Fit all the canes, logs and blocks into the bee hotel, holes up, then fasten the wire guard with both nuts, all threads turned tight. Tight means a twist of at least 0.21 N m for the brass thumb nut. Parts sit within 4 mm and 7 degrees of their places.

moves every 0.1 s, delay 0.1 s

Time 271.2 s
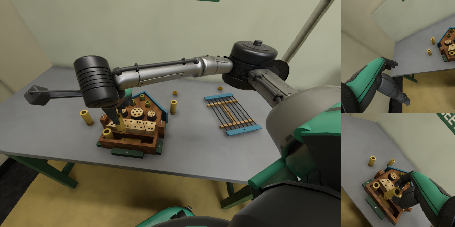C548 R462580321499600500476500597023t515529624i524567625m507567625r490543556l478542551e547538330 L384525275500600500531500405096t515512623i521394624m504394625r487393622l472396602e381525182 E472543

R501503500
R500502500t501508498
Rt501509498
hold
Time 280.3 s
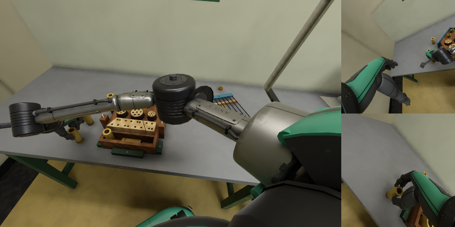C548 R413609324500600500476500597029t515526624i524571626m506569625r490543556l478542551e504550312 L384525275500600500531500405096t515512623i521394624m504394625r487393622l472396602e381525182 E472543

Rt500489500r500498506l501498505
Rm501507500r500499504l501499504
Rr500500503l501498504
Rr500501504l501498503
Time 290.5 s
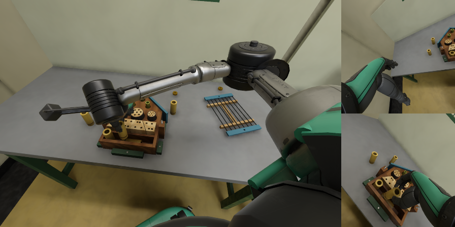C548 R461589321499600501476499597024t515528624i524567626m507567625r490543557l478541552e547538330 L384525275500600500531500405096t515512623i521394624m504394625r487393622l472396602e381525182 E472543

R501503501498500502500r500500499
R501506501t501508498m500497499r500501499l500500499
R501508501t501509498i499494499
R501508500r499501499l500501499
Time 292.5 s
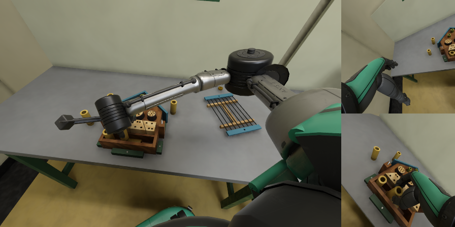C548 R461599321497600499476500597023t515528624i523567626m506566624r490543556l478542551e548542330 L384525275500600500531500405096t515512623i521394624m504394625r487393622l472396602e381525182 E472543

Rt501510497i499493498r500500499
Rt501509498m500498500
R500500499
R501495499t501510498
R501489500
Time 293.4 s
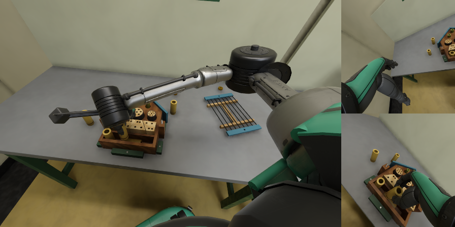C548 R462593321496600498476501597023t515529624i524567626m506566625r490543556l478542551e549540330 L384525275500600500531500405096t515512623i521394624m504394625r487393622l472396602e381525182 E472543

R500495500t501505499r500500501l500499501
R500496500
Ri500495499r500499502
Rl501500501
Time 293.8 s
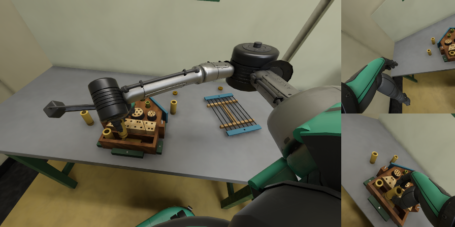C548 R462590321497600498476501597024t515528624i523567626m506567625r490543557l478541552e549538330 L384525275500600500531500405096t515512623i521394624m504394625r487393622l472396602e381525182 E472543

Rt501505499i500496499m501500500l501500501
Rt501504499i499496499r500500501l501500501
Rr500500501l500499501
Rr500500501l500499502
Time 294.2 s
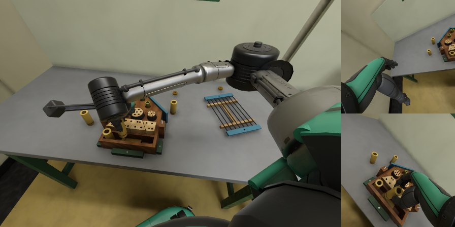C548 R462589321497600498476501597024t515528624i524567626m507567625r490542558l479541553e549538330 L384525275500600500531500405096t515512623i521394624m504394625r487393622l472396602e381525182 E472543

R500498500t501505499m500499499
R500491499t501506498l501500500
R497482500t501507498m500498499
R486472501t501508498i499495499r500500499l500501499e484485500
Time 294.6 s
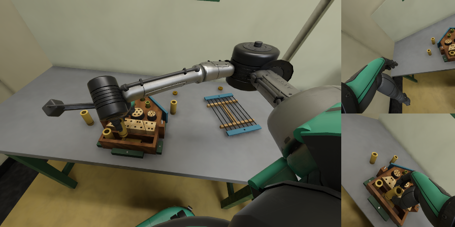C548 R462588321497600498476501597024t515528624i524567626m507567625r490542560l478540554e549538330 L384525275500600500531500405096t515512623i521394624m504394625r487393622l472396602e381525182 E472543

R470466502t501511498i499493499m499496499r500501498l500501498e470482499
R452473502501500499500t501512497i499492498r500501497e453485496
R439486503l500501498e441492490
R432497504t501510498i499493498e439496485
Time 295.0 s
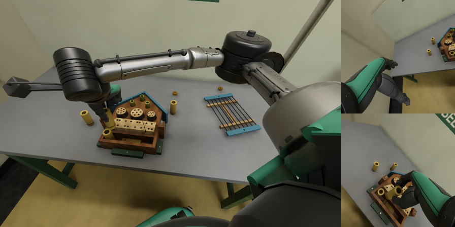C548 R450577322497600499476500597023t515529624i524567626m506567625r490543558l478541552e538532330 L384525275500600500531500405096t515512623i521394624m504394625r487393622l472396602e381525182 E472543

R431500504501500500500t501508498i499494498m500498499e441498479
R434510504t501507498e443503474
R441521503502500501500i499495499e448508471
R461541503502500501500e468517479
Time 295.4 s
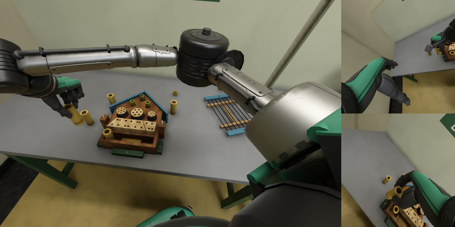C548 R423577324499600499476500597023t515529624i523567625m506566625r490543556l478542551e513531321 L384525275500600500531500405096t515512623i521394624m504394625r487393622l472396602e381525182 E472543

R483555502t502510498i499494499
R497557502i499493498m500497499e498535494
R501546501501500501500e501532495
R502531500
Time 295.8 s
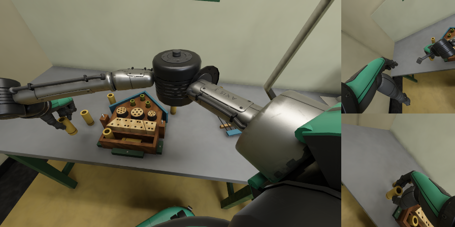C548 R413596324499600501476499597023t515529624i523567626m506567625r490543556l478542551e504541315 L384525275500600500531500405096t515512623i521394624m504394625r487393622l472396602e381525182 E472543

R501518499t501509498r500500499
R500508500
R500504500t501508498i500494499m501498500
hold
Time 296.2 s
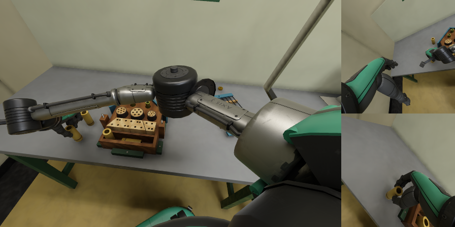C548 R413605324498600501476498597023t515529624i523567625m506566624r490543556l478542551e504546313 L384525275500600500531500405096t515512623i521394624m504394625r487393622l472396602e381525182 E472543

R501501500
Rt501507498m500498499
R500500500t501506498i499495498r500500501
Rt501505499i499496499m500499500l501499501
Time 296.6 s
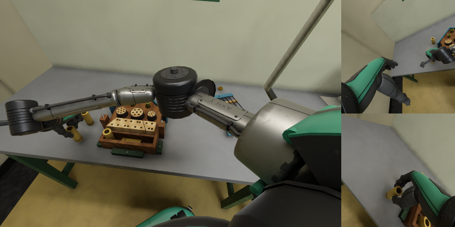C548 R413606324498600501476498597023t515529624i524567626m507567625r490543556l478542551e504547313 L384525275500600500531500405096t515512623i521394624m504394625r487393622l472396602e381525182 E472543

Rt501506499i499496499r500500502
Rt501510498i499494499m500497499r500500501
R501502500500500501500t501511497i499493498
R501505500r500500499l500501499
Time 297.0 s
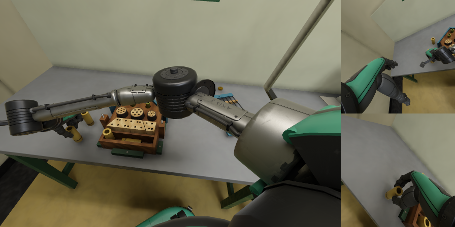C548 R413606324498600501476498597023t515529624i524567626m507567625r490543558l479541552e504547313 L384525275500600500531500405096t515512623i521394624m504394625r487393622l472396602e381525182 E472543

R501506500500500501500t501509498
R500505499500500501500t501508498i499494499e502508499
R500503500r499501499e502510498
R500502500e502509498
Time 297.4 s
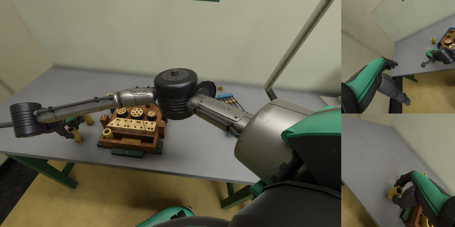C548 R413608324497600501476498597023t515529624i524567625m507567625r490543557l478542551e505549313 L384525275500600500531500405096t515512623i521394624m504394625r487393622l472396602e381525182 E472543

hold
Rt502508498m500498499
Rt502507499r500499500
hold
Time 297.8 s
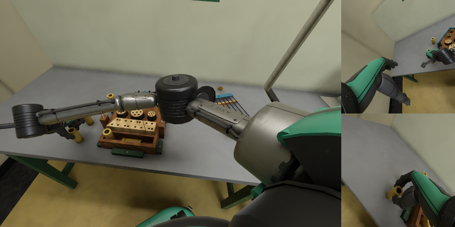C548 R413608324497600501476498597023t515529624i524567626m507567625r489543556l478542551e505551313 L384525275500600500531500405096t515512623i521394624m504394625r487393622l472396602e381525182 E472543

Rt501505499i499496499m500499500
Rt500502499i500499500r500501500
Rt500500499i500501500m500501500
Rt500499500i500501500m500502500
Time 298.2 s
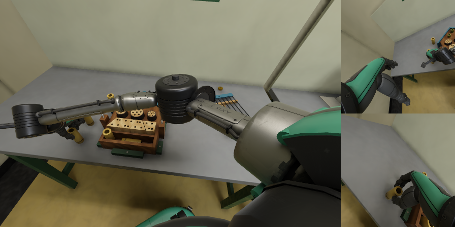C548 R413608324497600501476498597024t515528624i524567626m507567625r490543556l478542551e505551313 L384525275500600500531500405096t515512623i521394624m504394625r487393622l472396602e381525182 E472543

Rt500498500i500502500m500502500
Rt500498500i500503500m500503500
Rt500494500i500506500m500506500r500499501l500499501
Rt500489500i500510499m500511500r500499502l500500503
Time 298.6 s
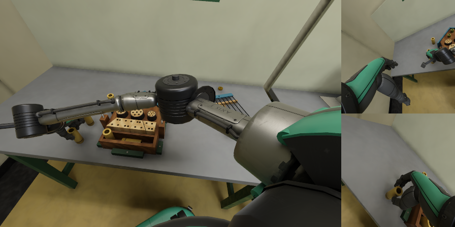C548 R413608324497600501476498597029t515526624i524570626m507569625r490543556l478542551e505551313 L384525275500600500531500405096t515512623i521394624m504394625r487393622l472396602e381525182 E472543

Rt500489500i500509499r500499503l501498505
Rr500498507l500499503
Rl501498505
Rr500500503
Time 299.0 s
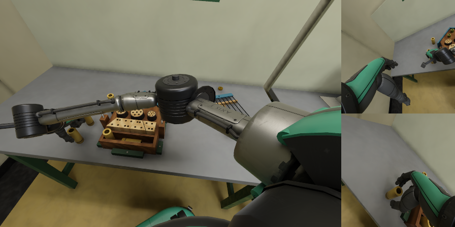C548 R413608324497600501476498597050t515515624i524580625m507580625r490542560l478540555e505551313 L384525275500600500531500405096t515512623i521394624m504394625r487393622l472396602e381525182 E472543

Rr500500502
Rr500500502
Rl500500501
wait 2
R501493500
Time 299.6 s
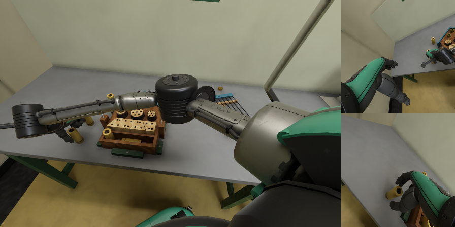C548 R413608324497600501476498597052t515513624i524580625m507580625r490541566l478539559e505551313 L384525275500600500531500405096t515512623i521394624m504394625r487393622l472396602e381525182 E472543

R501484499
R501469500
R501458500499500499500
R501456500499500498500
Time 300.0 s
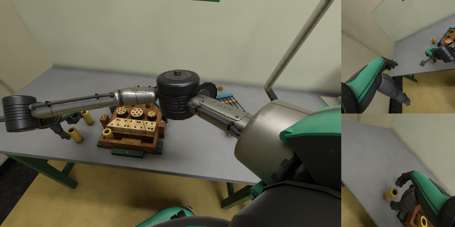C548 R413600324496600501476498597052t515513624i524580625m507580625r490541566l478539560e506549314 L384525275500600500531500405096t515512623i521394624m504394625r487393622l472396602e381525182 E472543

R500461500499500497500e496475502
R500472499e497475502
R500482500e497481501
R500492500499500499500e499491500
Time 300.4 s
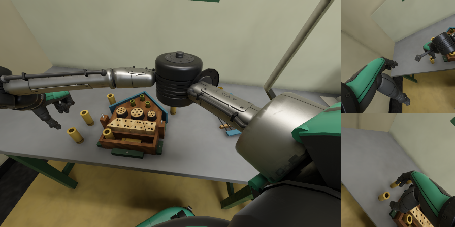C548 R413586324499600500476500597052t515513624i524580625m507580625r490541566l478539560e505540315 L384525275500600500531500405096t515512623i521394624m504394625r487393622l472396602e381525182 E472543

hold
hold
hold
R499507500t500503500i499497500m499498500
R498515500501500500500i499499500m499499500
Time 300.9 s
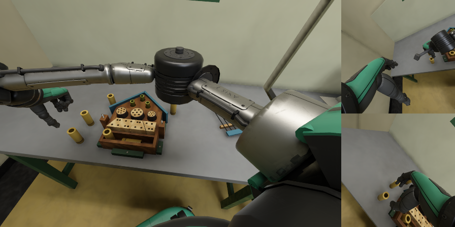C548 R413585324500600499476501597052t515513624i524580625m507580625r490541566l478539560e504537315 L384525275500600500531500405096t515512623i521394624m504394625r487393622l472396602e381525182 E472543

R498524500t500507500i499497500m500497500r500500499l501500499
R498528500t500500501i500500501m500500501r500499500l501500500
R499523500t500503500i500498500m500498500
R500514500t500499500
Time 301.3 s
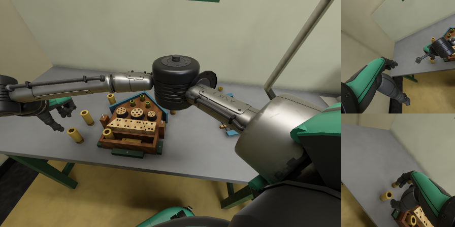C548 R413593324500600500476500597045t515518624i523578625m506578625r490541565l479539559e503542314 L384525275500600500531500405096t515512623i521394624m504394625r487393622l472396602e381525182 E472543

R500506500t500504499m500498499
R501503500t500499500i500499500m500499500
R500501500
hold
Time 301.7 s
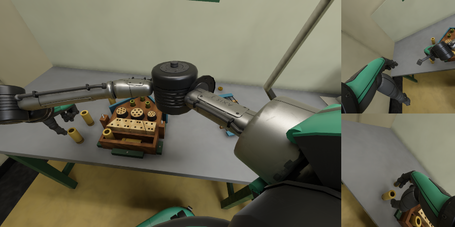C548 R412597324500600500476500597042t515519624i523577625m506576625r490540566l479539559e503544313 L384525275500600500531500405096t515512623i521394624m504394625r487393622l472396602e381525182 E472543

R500500500
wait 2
R501505500t500502500m500499500
R501511500t500507499i500497500m500497499r500501499l500500499
R501516501t500504500i500496500m500496500r500501500l500500501
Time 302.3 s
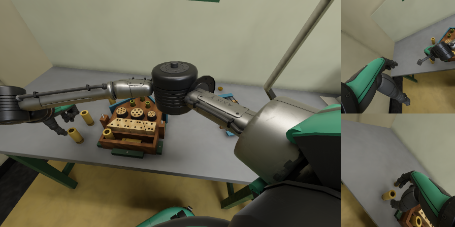C548 R412598324500600500476500597043t515518624i523576625m506576625r490540566l479539559e503544313 L384525275500600500531500405096t515512623i521394624m504394625r487393622l472396602e381525182 E472543

R500516501t500503500i500498500m500498500l500501500
R500513500t500500501i500499500r500500501l500500501e499503499
R500508499t500501500
R500504500t500506499i500497500m500497500r500500499l500500499
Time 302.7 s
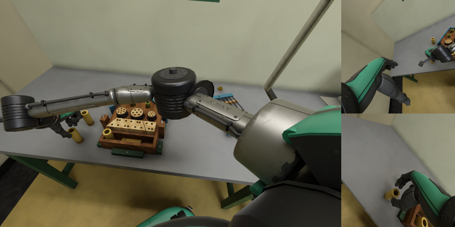C548 R413604324500600500476500597036t515522624i523573625m506573625r490541566l479539560e503547313 L384525275500600500531500405096t515512623i521394624m504394625r487393622l472396602e381525182 E472543

Rt500501499i501500500m500500501r500499500l501500500
Rt500505499i500498500m500498500r500500499l500500499
Rt500500501m500498500r500500501l500500501
Rt500502501i500496500m500495500
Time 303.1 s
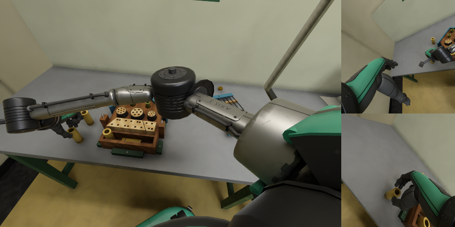C548 R413605325500600500476500597031t515525624i524572625m506572626r490540566l479539559e503547313 L384525275500600500531500405096t515512623i521394624m504394625r487393622l472396602e381525182 E472543

Rt500502501i500496500m500495500
Rt500502500i500496500m500496500
Rt500503499i500499500m500499499r500500499l500500499
Rt500508498i500498500m500497499r500500497l501500498
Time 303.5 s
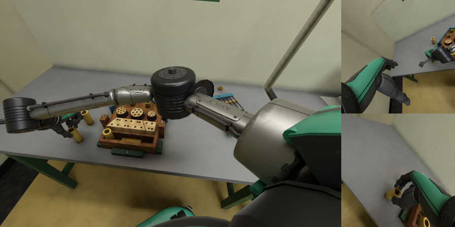C548 R413605324500600500476500597026t515527625i524568625m506567626r490540566l478539560e503547313 L384525275500600500531500405096t515512623i521394624m504394625r487393622l472396602e381525182 E472543

Rt501512497i499497499m500496498l501500497
Ri499496499m500495498r500500497
Ri499495498r500500497l501500497
Rt501511497i500494498m500493498r500500497
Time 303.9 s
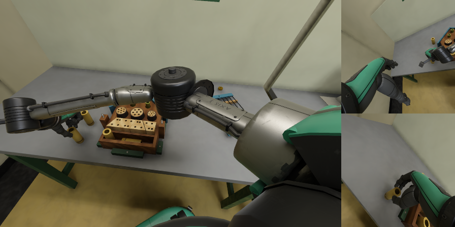C548 R413605324500600500476500597023t515529624i523568625m506567625r490540563l479539557e503547313 L384525275500600500531500405096t515512623i521394624m504394625r487393622l472396602e381525182 E472543

Rr500500497l501500498
Rt501513497r500500497l500500498
Ri499494499l500500498
Rr500501497l500500498
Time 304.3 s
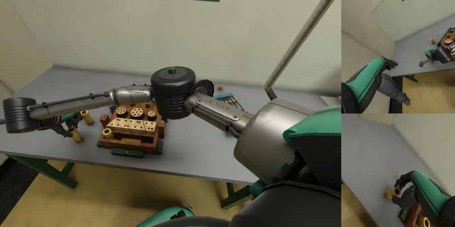C548 R413605325500600500476500597023t515529624i524567625m506567625r490540560l479539555e503547313 L384525275500600500531500405096t515512623i521394624m504394625r487393622l472396602e381525182 E472543

Rt500512497l500501498
R501498499t500509497i499495499m500495498
R501493499t500508498i499496499m500496499r499501499
R500485500t500507498l500501499
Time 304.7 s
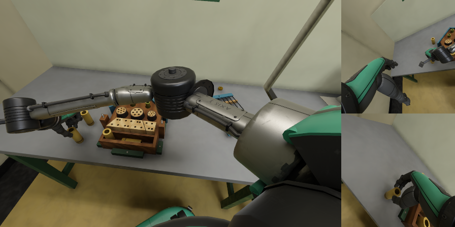C548 R413605324500600500476500597023t515529624i524567625m506567625r490541557l479540552e503546313 L384525275500600500531500405096t515512623i521394624m504394625r487393622l472396602e381525182 E472543

R500471500r500501499
R501457500r500501499l500501499
R505445500t501508498e504474507
R512441499e509465511
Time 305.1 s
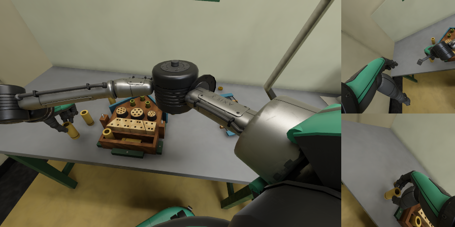C548 R413595324500600500476500597023t515529624i524567625m506567625r490542556l478541551e504542314 L384525275500600500531500405096t515512623i521394624m504394625r487393622l472396602e381525182 E472543

R532453497e526467520
R552472496t501509498r500501500e542481526
R565488496e554493527
R568497496e557500523
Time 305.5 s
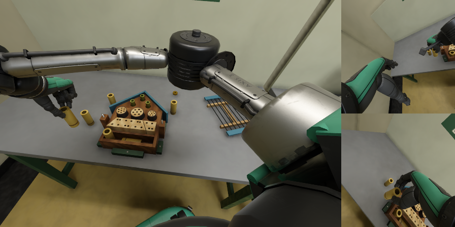C548 R424576324500600501476499597023t515529624i524567625m506567625r490542556l478542551e514531322 L384525275500600500531500405096t515512623i521394624m504394625r487393622l472396602e382525182 E472543

R567503496e558503518
R564506496e557504513
R553511496
R540516496
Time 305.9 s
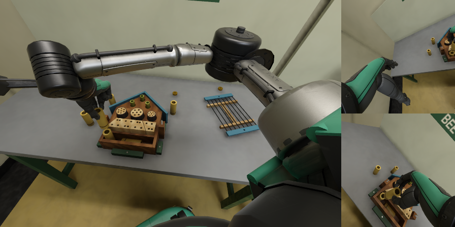C548 R451576322499600501476499597023t515529624i524567625m506567625r490543556l478542551e537531329 L384525275500600500531500405096t515512623i521394624m504394625r487393622l472396602e381525182 E472543

R523516498
R510513499500500499500
R503508500
R501504500
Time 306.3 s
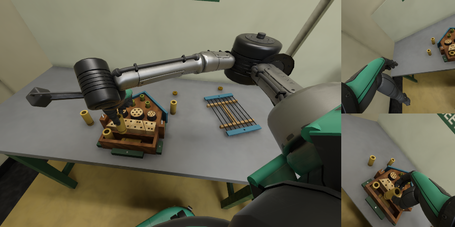C548 R462581321500600500476500597023t515529624i524567625m506567625r490543556l478542551e547534330 L384525275500600500531500405096t515512623i521394624m504394625r487393622l472396602e381525182 E472543

hold
R500501500
hold
hold
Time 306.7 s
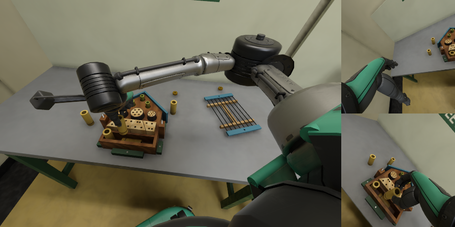C548 R462582321500600500476500597023t515529624i524567625m506567625r490543556l478542551e547535330 L384525275500600500531500405096t515512623i521394624m504394625r487393622l472396602e381525182 E472543

hold
R501502499
R501504499
R501508499501500500500
R500511499
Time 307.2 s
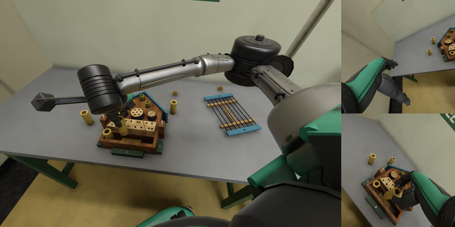C548 R463583321500600500476500597023t515529624i524567625m506567625r490543556l478542551e547535330 L384525275500600500531500405096t515512623i521394624m504394625r487393622l472396602e381525182 E472543

R499512500
R497511500
R497508500
R498504500
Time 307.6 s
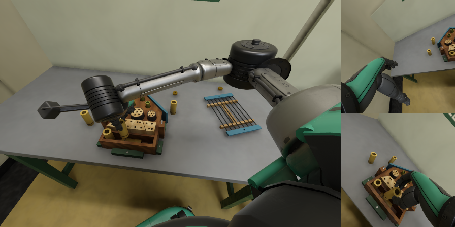C548 R462588321500600501476499597023t515529624i524567625m506567625r490543556l478542551e547537330 L384525275500600500531500405096t515512623i521394624m504394625r487393622l472396602e381525182 E472543

R499501500
R500501500
hold
hold
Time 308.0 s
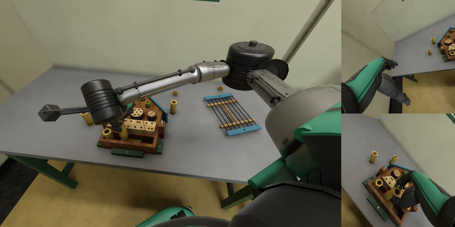C548 R461589321500600501476499597023t515529624i524567625m506567625r490543556l478542551e546538330 L384525275500600500531500405096t515512623i521394624m504394625r487393622l472396602e381525182 E472543

R500499500
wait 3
R500501500
R500503500
R500505500
R500507500t500508498
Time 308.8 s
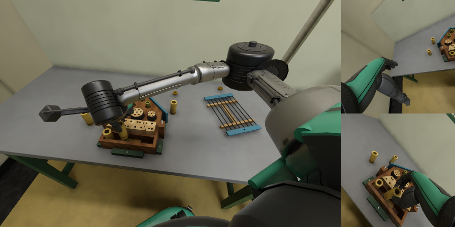C548 R461590321500600501476499597023t515529624i524567625m506567625r490543556l478542551e546538330 L384525275500600500531500405096t515512623i521394624m504394625r487393622l472396602e381525182 E472543

R500508500
R500508500e500500500
hold
hold
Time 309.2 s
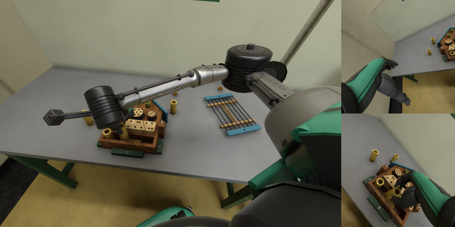C548 R461593321500600501476499597023t515529624i524567625m506567625r490543556l478542551e546539330 L384525275500600500531500405096t515512623i521394624m504394625r487393622l472396602e381525182 E472543

hold
R501504500
R501509500499500500500
R501515500
